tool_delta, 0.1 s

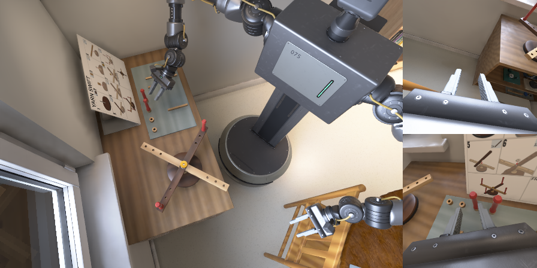R -210 1010 604, -53 67 -51, -69 1 72, 37. L 395 992 1, -68 67 -29, -40 0 92, 41. Base. Camera 1142, 2 93 37, 100 -2 0

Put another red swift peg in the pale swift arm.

R495510520492500506500 L500500500500500500500 B500500500
